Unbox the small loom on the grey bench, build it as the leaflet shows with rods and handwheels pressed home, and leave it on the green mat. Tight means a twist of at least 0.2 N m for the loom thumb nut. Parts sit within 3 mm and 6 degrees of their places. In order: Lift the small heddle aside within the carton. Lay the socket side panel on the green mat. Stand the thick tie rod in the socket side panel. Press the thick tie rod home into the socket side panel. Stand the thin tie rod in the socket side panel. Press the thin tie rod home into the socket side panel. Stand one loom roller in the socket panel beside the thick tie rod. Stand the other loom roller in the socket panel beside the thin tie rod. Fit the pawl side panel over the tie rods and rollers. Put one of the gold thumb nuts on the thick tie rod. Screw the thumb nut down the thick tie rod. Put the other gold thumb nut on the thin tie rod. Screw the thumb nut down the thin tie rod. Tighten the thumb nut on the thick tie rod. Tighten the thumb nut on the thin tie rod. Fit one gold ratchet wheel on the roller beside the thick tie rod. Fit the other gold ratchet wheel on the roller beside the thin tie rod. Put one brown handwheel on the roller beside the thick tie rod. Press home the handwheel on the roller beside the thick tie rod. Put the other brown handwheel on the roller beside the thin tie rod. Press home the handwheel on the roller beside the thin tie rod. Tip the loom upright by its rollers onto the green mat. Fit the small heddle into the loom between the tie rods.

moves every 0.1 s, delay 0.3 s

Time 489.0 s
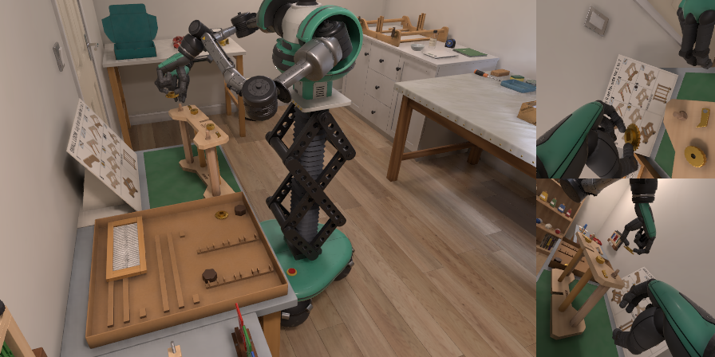C533 R414629597494590456484455412034t515522624i524571625m507571626r490541566l478539560e471582702 L419608551494593463599500485010t518471607i518437608m506456567r490458559l478459554e491593500

L501520505e503505500
L500511500
L500504499
hold
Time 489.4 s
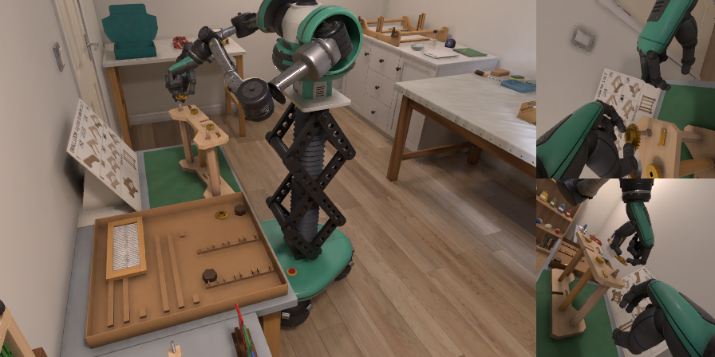C533 R414629597494589456484455412034t515522624i524571625m507571626r490541566l478539560e471582702 L422617562493593464598500481010t518471607i518437608m506456567r490458559l478459554e491597504

hold
L498499499503501499500
L496499498507501497500
L495499497510501495500
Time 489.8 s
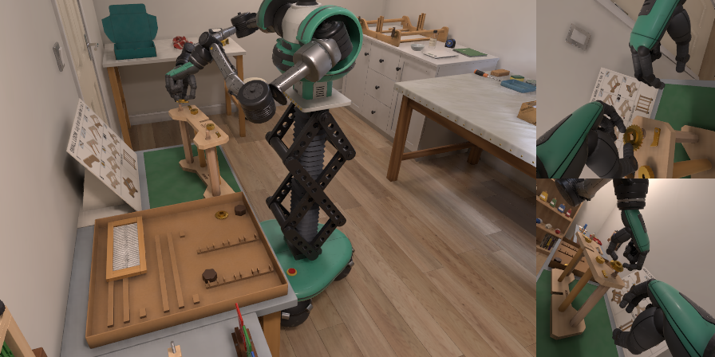C533 R414629597494589456484455412034t515522624i524571625m507571626r490541566l478539560e471582702 L422619562493593464598500481010t518471607i518437608m506456567r490458559l478459554e491597503

L495500498510501495500t500497498
L495501498510501495500t500497499i500502500
L495501498510501496500t500499501i500500502m500500508r500502507l501502506
Lt500496501i500503502
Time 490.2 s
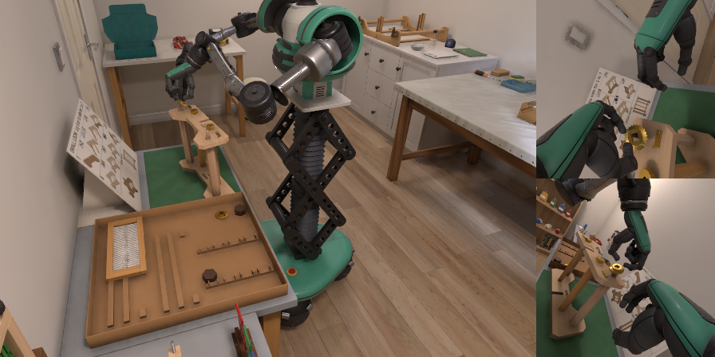C533 R414629597494589456484455412034t515522624i524571625m507571626r490541566l478539560e471582702 L421619562497596473598498479006t518469606i519440606m506456567r490458559l478459554e492598502

Li500504501m500500506
L500500500500500500500t499496500i500505500l500500501
Lt500497500i501505500
Lt500497500i501505500
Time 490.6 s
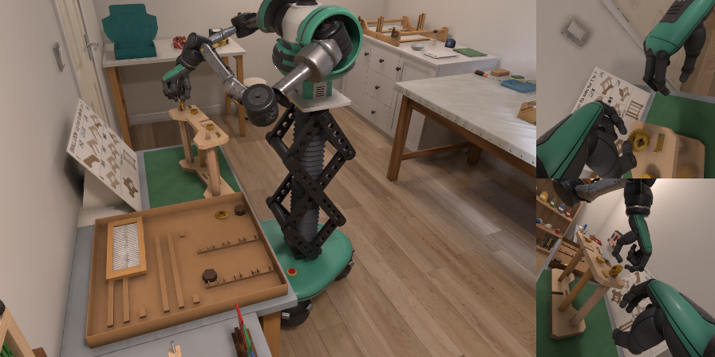C533 R414629597494589456484455412034t515522624i524571625m507571626r490541566l478539560e471582702 L419620562501599484597495478002t518466607i518442608m506456574r490460565l479461559e493599502

hold
Lt500497500
Lt500499499i500502498
L500499500t500497497i500505496m500500498r500499498l500500498
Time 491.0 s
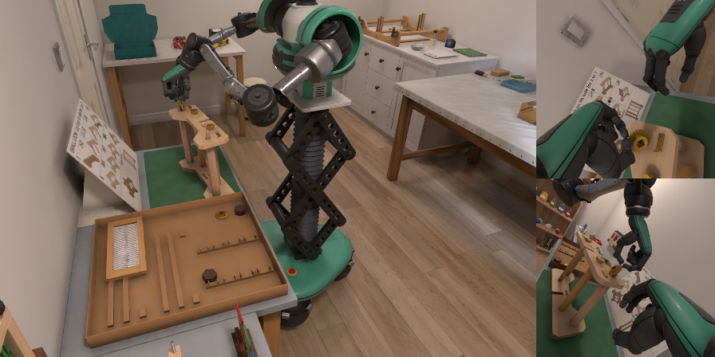C533 R414629597494589456484455412034t515522624i524571625m507571626r490541566l478539560e471582702 L419620562501599484597495478000t518462607i519448609m506456574r490460566l479461559e493599502

L500497500t501496496i501506495m500500497r500500497l501500497
L500495500t501495497i501506497m500500497r500500497
L500493500t501495498m500500497r500500497l501499497
L502491500m500500497r500500497
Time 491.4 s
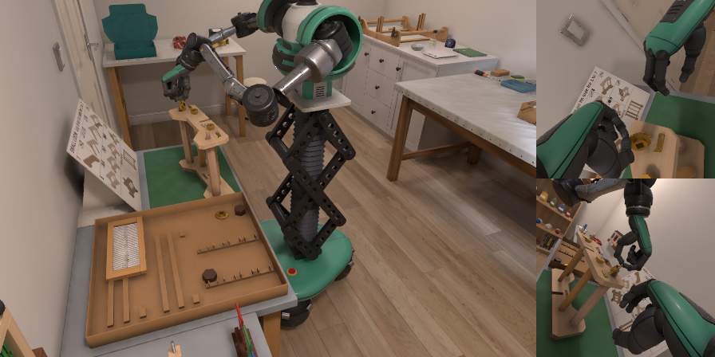C533 R414629597494589456484455412034t515522624i524571625m507571626r490541566l478539560e471582702 L419620562501599484597495478000t518461606i519450607m506456573r490460565l479461558e493599502

L504489501t501494497m500500497r500500497l500500498
L506486503m500500497r500500497l500500498
L509483505m500500497l500500498
L510483506t500497499i500502499m500500497r500499497l500499498
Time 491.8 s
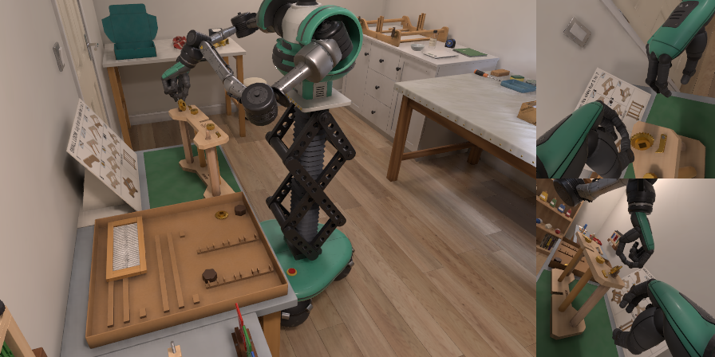C533 R414629597494589456484455412034t515522624i524571625m507571626r490541566l478539560e471582702 L420617562501599484597495478000t518461606i520451607m507456569r490460561l479460555e493598502

L511486506t500499500i500500499m500500497r500499499
L508491505t500499499m500499500r499498500l500499500
Li500501499m500500502r499499502l500500502
hold
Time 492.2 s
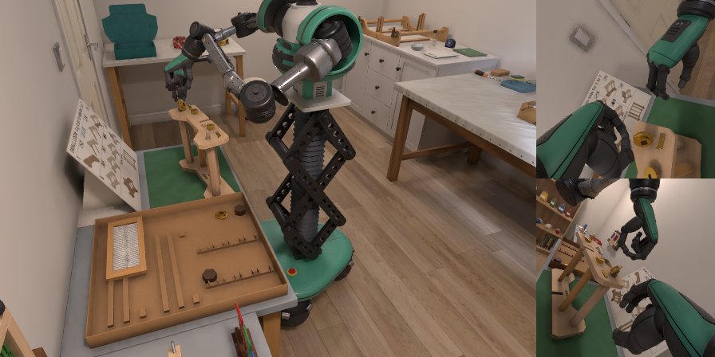C533 R414629597494589456484455412034t515522624i524571625m507571626r490541566l478539560e471582702 L423610564501599484597496478000t518461606i519450607m507456565r490459558l479460552e491596502

hold
Lt500499500i500501500m500500501r500500501
Lt501503506i499494508m499499505
Lt499518516i497476517m499499526r500500502l501500501
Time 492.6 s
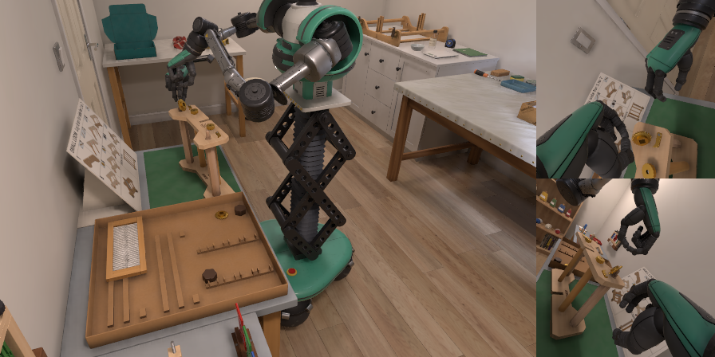C533 R414629597494589456484455412034t515522624i524571625m507571626r490541566l478539560e471582702 L424609565501599484597495478000t517461605i519449607m507456567r490458560l478460554e491596503

Lt500538518i502456517m497470552l500500502
Lt499541511i504457508m499448550r500500502l500500503
Lt500528502i505472499m501442527r500500502
Lt498514498i504488497r500500502
Lt498507498m501485499r500500502l500500501
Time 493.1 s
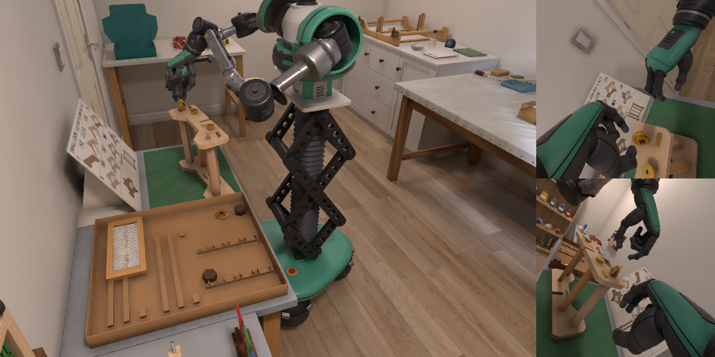C533 R414629597494589456484455412034t515522624i524571625m507571626r490541566l478539560e471582702 L424609565501599484597495478046t517489625i518413627m504443611r490459562l478460556e491596503

Lr500500502l500500501
Lm500498500
Lr500501501
Lr500501501l501501501
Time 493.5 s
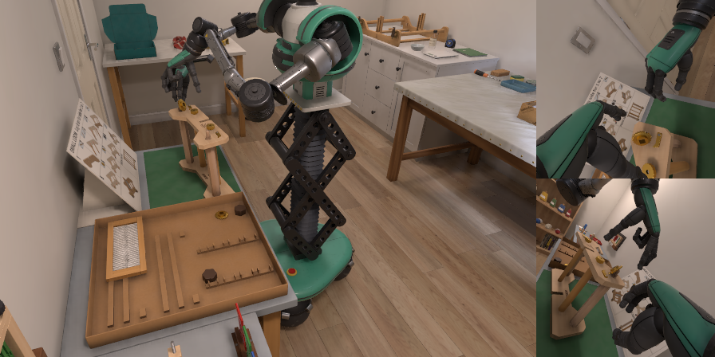C533 R414629597494589456484455412034t515522624i524571625m507571626r490541566l478539560e471582702 L424609565501599484597495478096t515511623i523397625m506395625r490459564l478460558e491596503

hold
Lt500497501i500499500m500503500
L502500500498503502500
L504501500497507505500t500495501i500501500
L506503501495511507500i501500500
L507503501494513509500t500493501i500502500m500503500r500500499l500500499
L507503501493514510500t500498500i500502500m500502500r500500501l500500501
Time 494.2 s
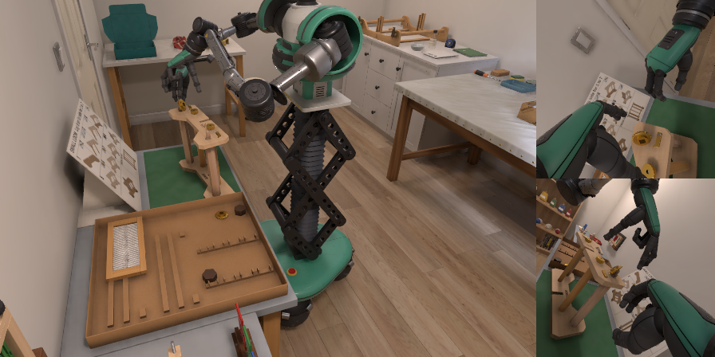C533 R414629597494589456484455412034t515522624i524571625m507571626r490541566l478539560e471582702 L425609565499598482597497475096t515510624i523397625m506396625r490460566l479461559e492596501

L508503500493515511500t500495500i500505500m500505500r500500501l500500501
L508504500492516511500i500504500m500505500
L508504500492516511500t500496500i500504500m500507500
L507504500493515510500t500496500i500504500r500500499
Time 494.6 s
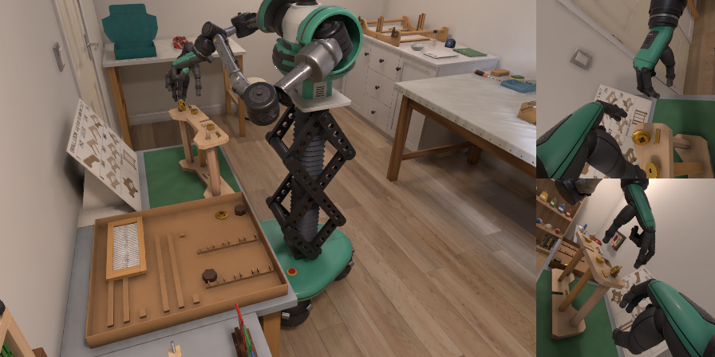C533 R414629597494589456484455412034t515522624i524571625m507571626r490541566l478539560e471582702 L427610565482595475591506458089t515504625i523400626m506398625r490460566l478461559e496597496

L507504500493515510500t500496500i500504500m500505500
L507504500492516510500t500496500i500504500m500505500
L508504500492516511500t500496500i500504500m501505500
L508504499493515511500t499496500i500504500m501505500
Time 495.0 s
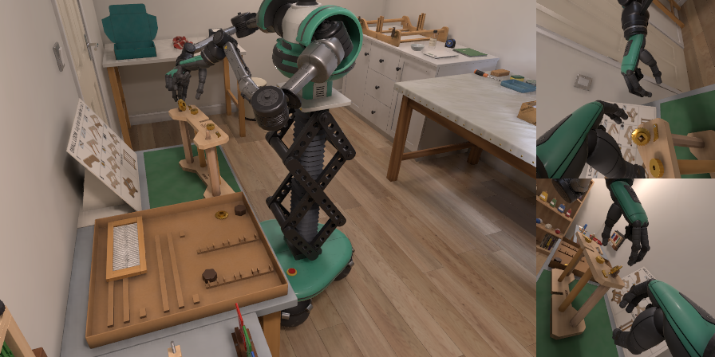C533 R414629597494589456484455412034t515522624i524571625m507571626r490541566l478539560e471582702 L429611564462588471578513438077t515498625i523406626m506406625r490460566l478461560e503598490

L507504499493515510500t500496500i500506500m500505500
L507504499493516510500t500496500i500504500m500505500
L507505499493516511500t500496500i500506500m500505500
L507505499493515511500t500496500m500505500
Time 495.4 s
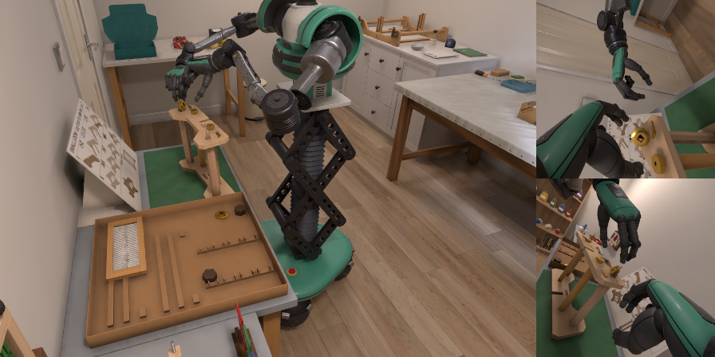C533 R414629597494589456484455412034t515522624i524571625m507571626r490541566l478539560e471582702 L431613564443578472560516422067t515494625i523412626m507412625r490460566l478461560e510597484

L507505499492515510500t500494500i500504500m500505500
L507504498492516510500t500496500i500504500m500505500e518488486
L506504498493516511500t500494500i500505500m500505500e518487486
L506504498493515511500t500496500i500505500m500505500
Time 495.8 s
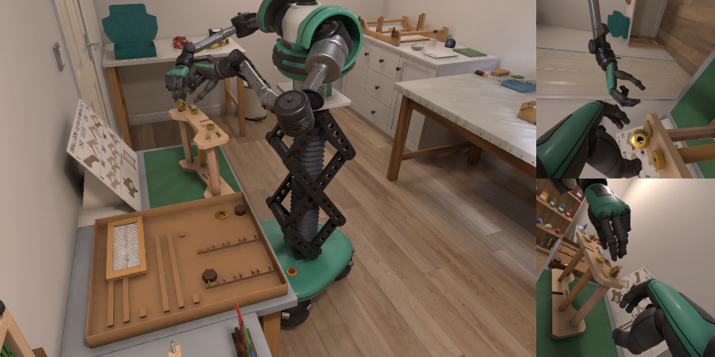C533 R414629597494589456484455412034t515522624i524571625m507571626r490541566l478539560e471582702 L433614564427565479539514409055t515489625i523418626m506419625r490460566l478461560e518595478

L505505498493515510500t500496500i500506500m500505500
L503505498493514509500t500496500i500506500m500505500
L499507498494512508500t500496500
L494508499496508506500t500499500m500501500
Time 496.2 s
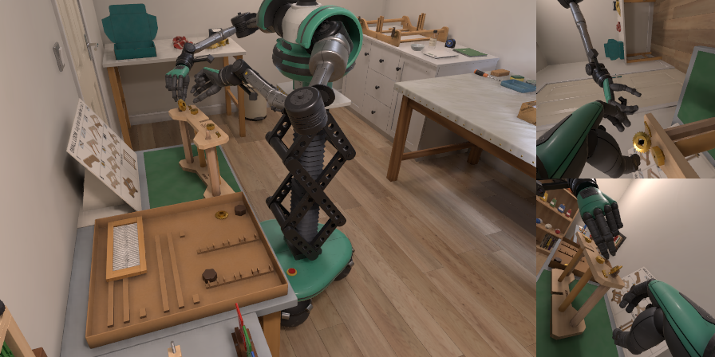C533 R414629597494589456484455412034t515522624i524571625m507571626r490541566l478539560e471582702 L435616564415551490516508402043t515483625i523424626m506425625r490460566l478461560e525591473

L489506500498505503500t500494499i500504499m500503499r500500499l501500499
L491504500t500499500i500501500m500501500r500500501l501500500
Lt500499500i500499500m500499500
Lm500499500
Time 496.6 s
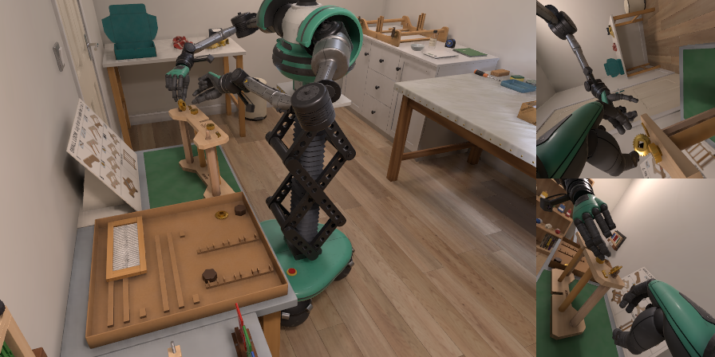C533 R414629597494589456484455412034t515522624i524571625m507571626r490541566l478539560e471582702 L434618563409542499501501400035t515479625i523429626m506429625r490460566l478461560e526588472

hold
hold
Lr500500499
L498500499500503500500t500497500i500501500m500501500
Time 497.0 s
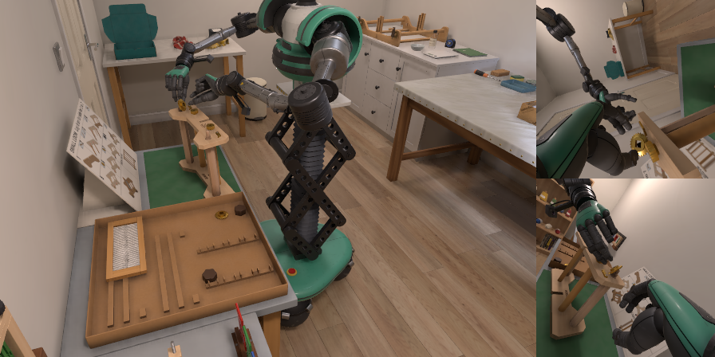C533 R414629597494589456484455412034t515522624i524571625m507571626r490541566l478539560e471582702 L432619564409542500500501400033t515477624i523429625m506429625r490460567l479461560e525588472

L495501498501508499500t500493498i500504499m500503499r500500498l500500498
L493501497501512498500t500498500i500501500m500501500r500500499l500501500
L492502497501514498500t500501500r500500501
L490502496501511499500t500503501r500500501l500500501
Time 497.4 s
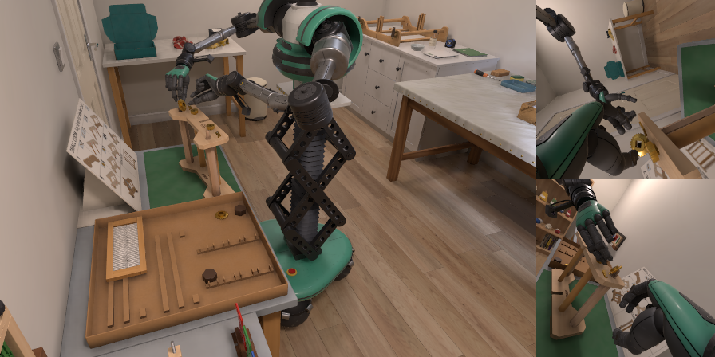C533 R414629597494589456484455412034t515522624i524571625m507571626r490541566l478539560e471582702 L432619563409542503497501400031t515476624i523430625m506430625r490460566l479461560e524585471

L489503497501507499500
L492503499500504499500
hold
hold
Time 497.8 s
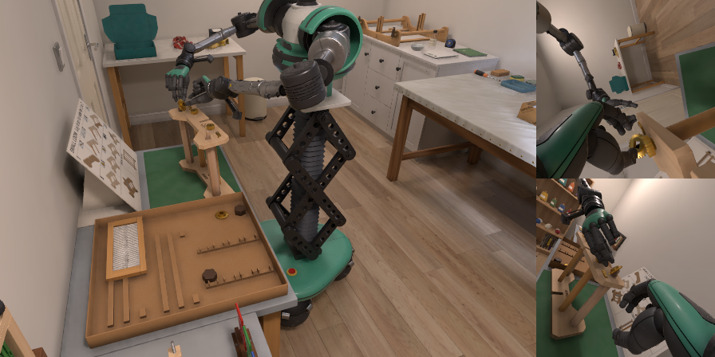C533 R414629597494590456484455412034t515522624i524571625m507571626r490541566l478539560e471582702 L428620563412543518481502402030t515475624i523430625m506431625r490460566l479461560e517569471

hold
hold
hold
L498501502501504501500
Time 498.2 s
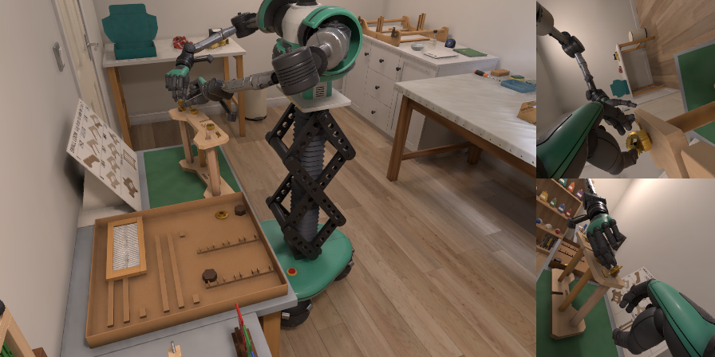C533 R414629597494589456484455412034t515522624i524571625m507571626r490541566l478539560e471582702 L427620563412544520479502402030t515476624i523430625m506431625r490460566l479461560e515566472

L496502500501507501500e484472509
L495502498500507501500
L496501498500506501500
L497501500
L497501500
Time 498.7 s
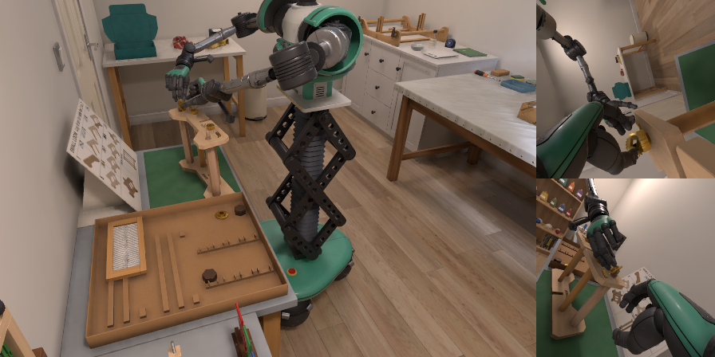C533 R414629597494590456484455412034t515522624i524571625m507571626r490541566l478539560e471583702 L426621563413543526472503404030t515476624i523430625m506431625r490460566l479461560e511558475

hold
L499501500
hold
L499500500
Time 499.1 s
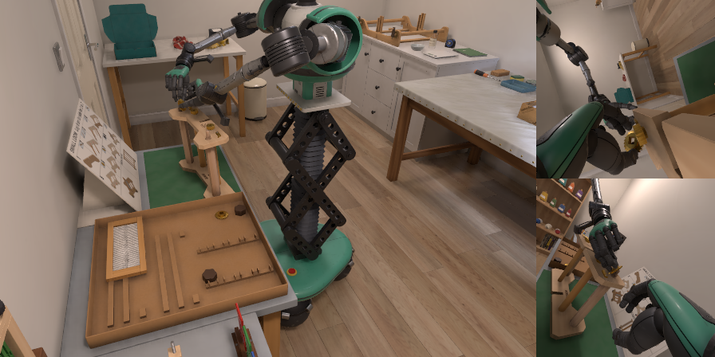C533 R414629597494589456484455412034t515522624i524571625m507571626r490541566l478539560e471582702 L425621563414542530468503405030t515476624i523430625m506431625r490460566l479461560e509556476

hold
Lt500497500i500503500m500502500
Lt500495500i500505500m500504500
Lt500495500i500505500m500504500
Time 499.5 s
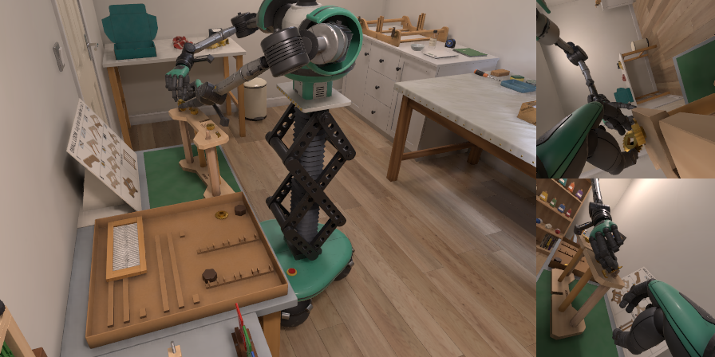C533 R414629597494589456484455412034t515522624i524571625m507571626r490541566l478539560e471582702 L424621563414542530469503405030t515476624i523430625m506431625r490460566l479461560e508556476

Lt500500499i500505500m500499500
Li500505500
Lt500495499i500502499m500503499
Lt501489498i499504498m500506498r500500498l500500498
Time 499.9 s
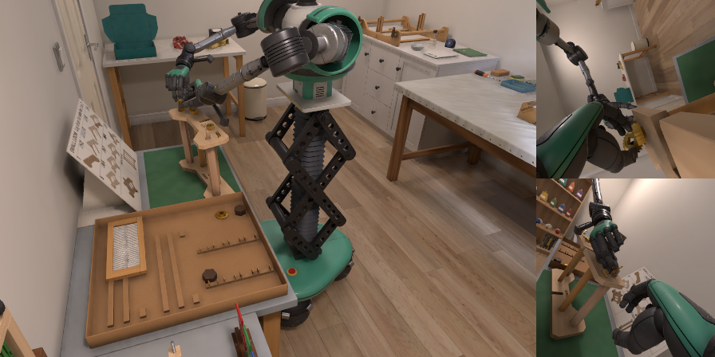C533 R414629597494589456484455412034t515522624i524571625m507571626r490541566l478539560e471582702 L424621563414542530469503405025t515474625i523435626m506432626r490460566l479461560e508556476

Lt501484497i499506498m500508498r500500497l501500497
Lt501483496i499507498r500500497
Lr500500497l501499497
Lr500500497
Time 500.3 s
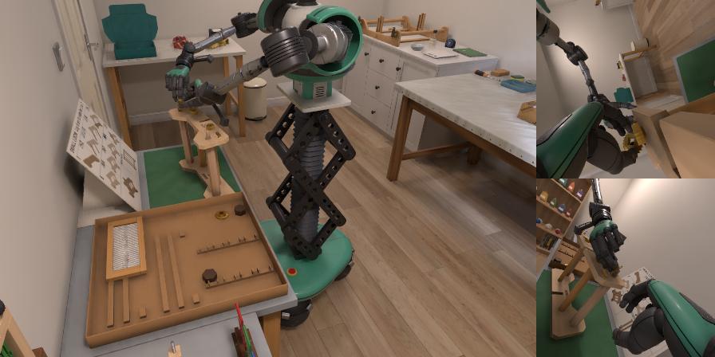C533 R414629597494589456484455412034t515522624i524571625m507571626r490541566l478539560e471582702 L424621563414542530469503405025t515474624i524436625m506432625r490460565l478461559e508556476

Lr500500497l500500498
Lr500500497l500500498
Lt502485496
Lt501492498i500500499m499504498r500499500l501500500
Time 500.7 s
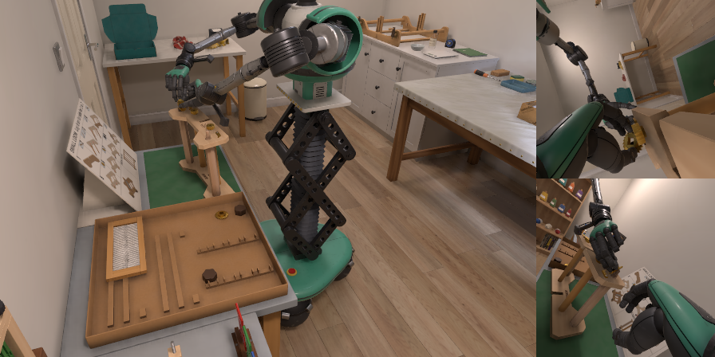C533 R414629597494589456484455412034t515522624i524571625m507571626r490541566l478539560e471582702 L424621563414542530469503405023t514472624i524438625m507431626r490460561l479460555e508556476

Lt501504500i500491501m500496499r500500502l501501502
Lt501512500i500485501m500490499r500499505l500501505
Lt500514500i500486501m500490500
Li500492500r500500504
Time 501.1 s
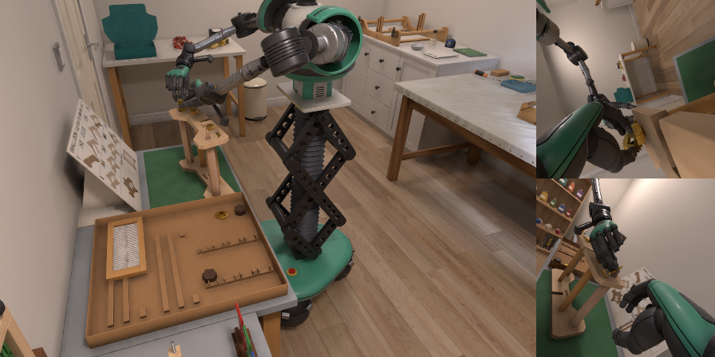C533 R414629597494589456484455412034t515522624i524571625m507571626r490541566l478539560e471582702 L424621563414542530469503405023t515472624i524437625m506431626r490460559l479460554e508556476

Lt500504500l500500502
Lt500501500
L500500500
L498500501504498500500
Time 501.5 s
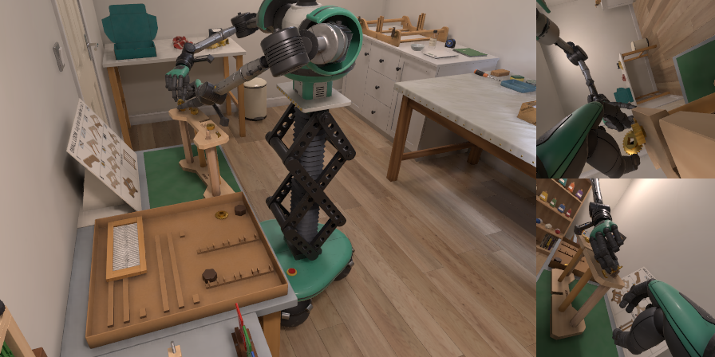C533 R414629597494589456484455412034t515522624i524571625m507571626r490541566l478539560e471582702 L424621563414542530469503405049t515485624i524421626m506421625r491460565l479461559e508556476

L497501502509496500500
L496502501511495500500
L496501501510495500500
L497500500508496500500
